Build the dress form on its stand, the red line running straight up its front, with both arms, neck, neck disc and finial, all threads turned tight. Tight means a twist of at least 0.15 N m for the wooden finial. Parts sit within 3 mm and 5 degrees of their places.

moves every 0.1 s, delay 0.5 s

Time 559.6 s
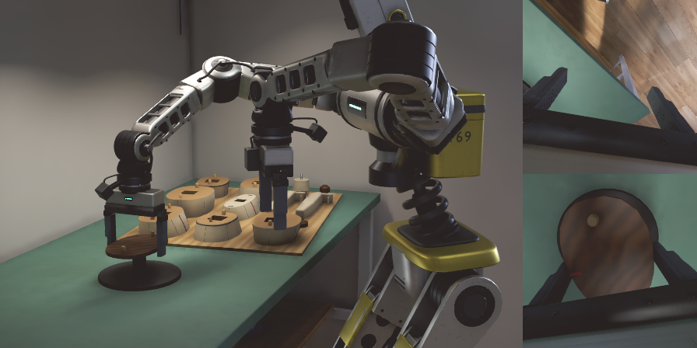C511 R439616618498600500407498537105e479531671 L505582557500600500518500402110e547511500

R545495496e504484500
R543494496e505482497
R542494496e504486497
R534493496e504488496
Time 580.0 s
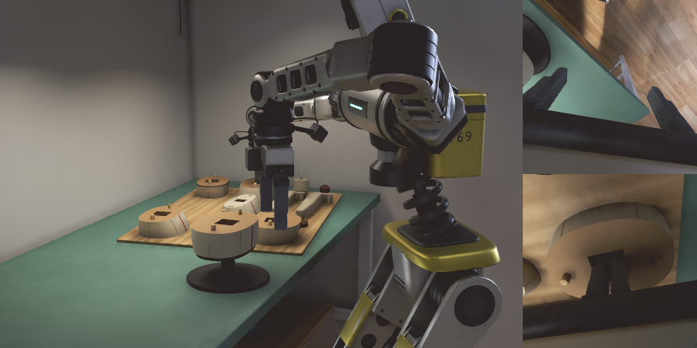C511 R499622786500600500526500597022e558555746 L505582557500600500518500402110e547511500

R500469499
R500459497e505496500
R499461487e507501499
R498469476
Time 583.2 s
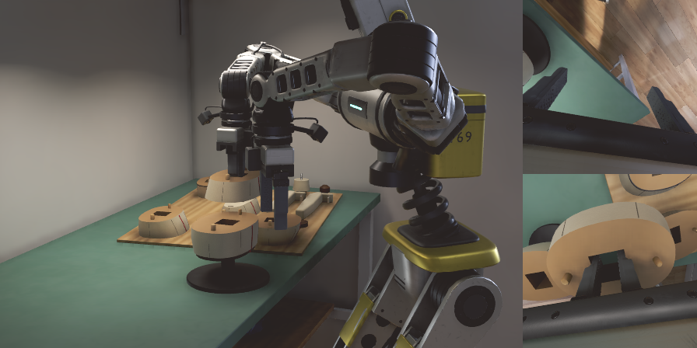C511 R486589648500600501536499593022e496525718 L505582557500600500518500402110e547511500

R496502467
R498502481
R499501492500500500500
hold
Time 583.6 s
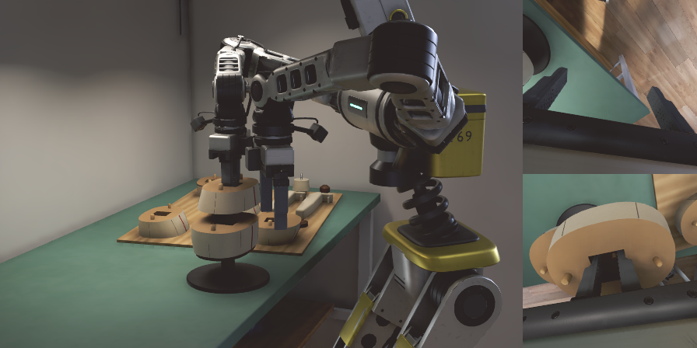C511 R484589625501600500537499593022e484521695 L505582557500600500518500402110e547511500

hold
hold
R499499500
R499500500
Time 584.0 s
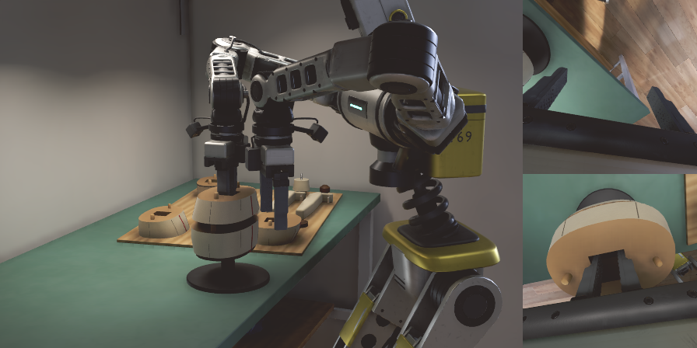C511 R483590614500600500538500592022e482521685 L505582557500600500518500402110e547511500

R499502499
R499503499
R500503500
R500503500
hold
R500501499
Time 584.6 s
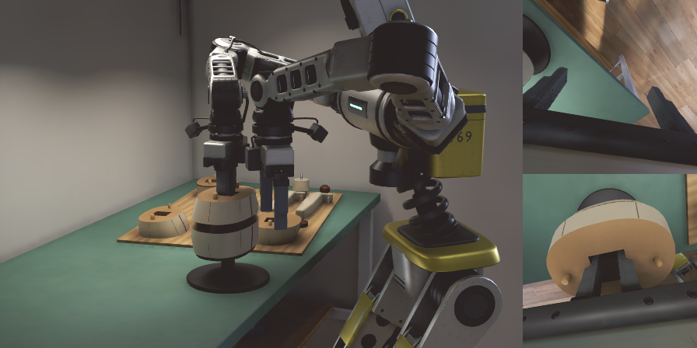C511 R483590614500600500538500592022e481522685 L505582557500600500518500402110e547511500

hold
R501502499
R501502500
R501502501
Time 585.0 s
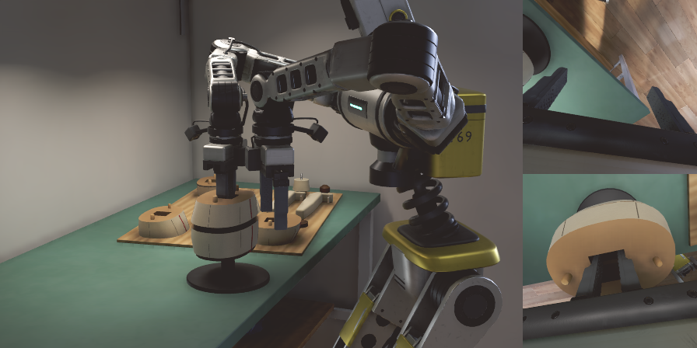C511 R483591614500600500538500592022e481522685 L505582557500600500518500402110e547511500

R500503501
R499502501
R499502500
R500504499
R500505499
R500505500
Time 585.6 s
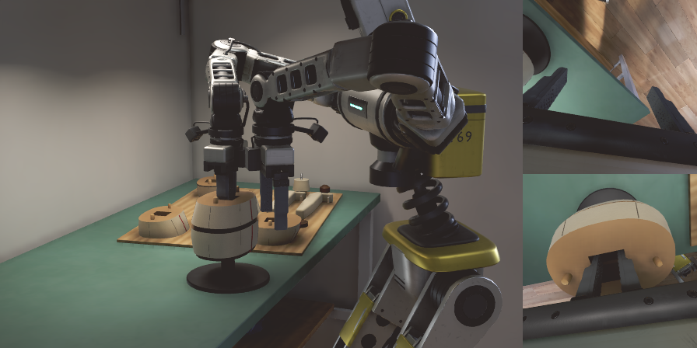C511 R483592614500600500538500592022e481523685 L505582557500600500518500402110e547511500

hold
R500503500
R500503500500500500500
hold
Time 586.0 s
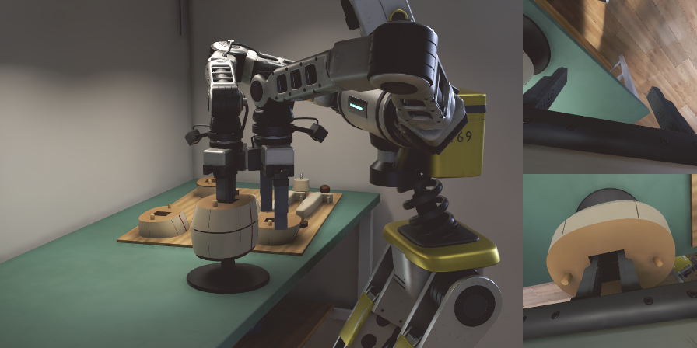C511 R483594614500600500538500592022e481524685 L505582557500600500518500402110e547511500

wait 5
R500503500500500500490
R500503500500500500490
R500502500500500500491
R500500500500500500495
hold
R500499500
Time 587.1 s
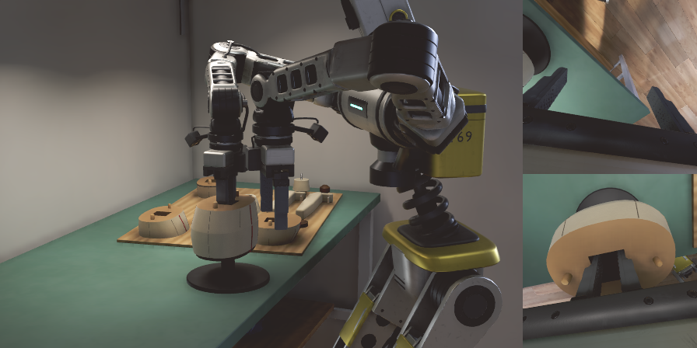C511 R483594614500600500538500592022e481524685 L505582557500600500518500402110e547511500

R500498500
R500493500
R500489501
R500481502500499500500
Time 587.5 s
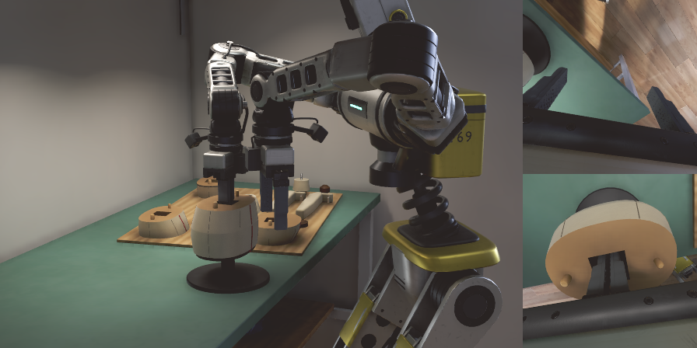C511 R483595614500600500538500592004e481524685 L505582557500600500518500402110e547511500

R500475503500496500500
R499478510500489500500
R497485517500480500500
R497493525500472499500
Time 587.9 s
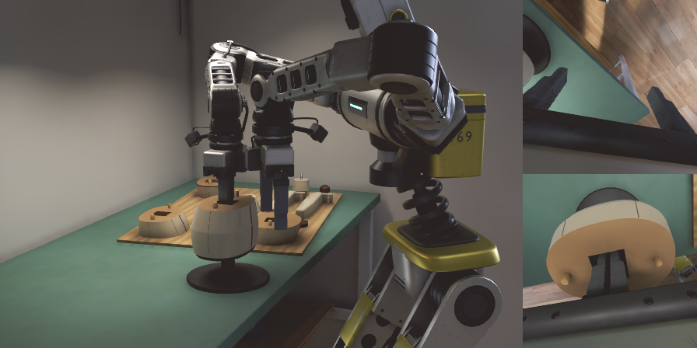C511 R483593614500600500538500592004e481523685 L505582557500600500518500402110e547511500

R496498529500468500500
R496500531500466500500
R497500531500464500500e511506530
R496500531500464500500e513505529
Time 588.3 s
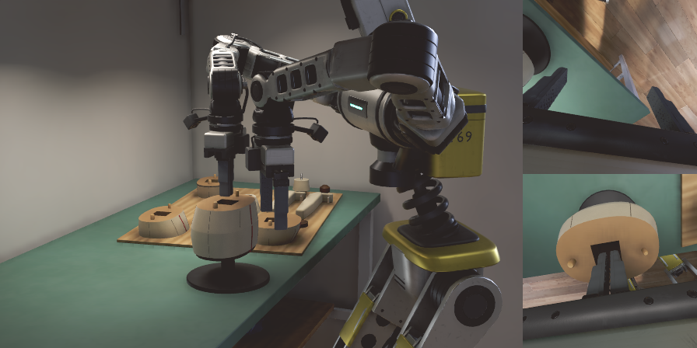C511 R483584617500600500527500596004e483520690 L505582557500600500518500402110e547511500

R496501531501465500500
R496503531501465500500
R496505530500464500500
R496509529500464500500
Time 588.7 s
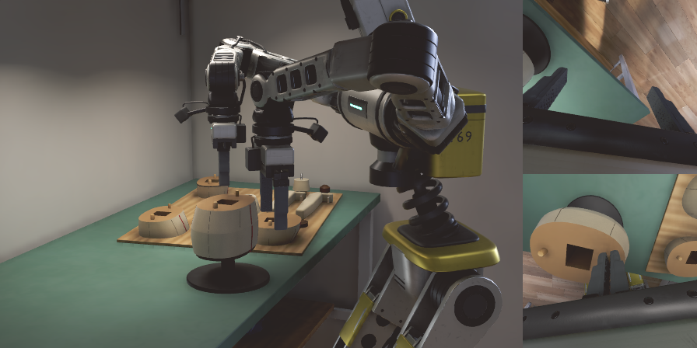C511 R481582630500600500478501598004e487523704 L505582557500600500518500402110e547511500

R496512528500465500500
R497514528500465500500
R497515528500464500500e518508520
R496515527500464500500
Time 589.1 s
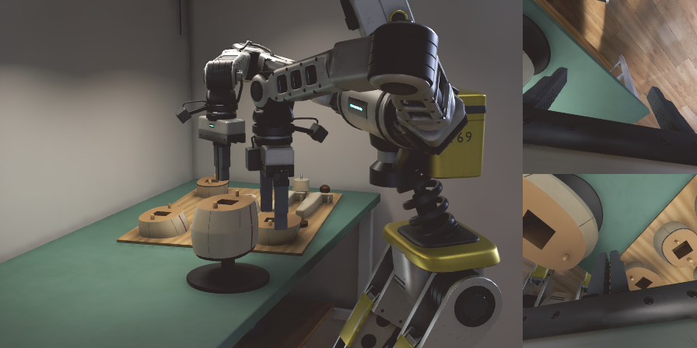C511 R479583644500600500431500572004e494527716 L505582557500600500518500402110e547512500

R496514527500465500500
R497515527500465500500
R497515528501464500500
R496515528501464500500
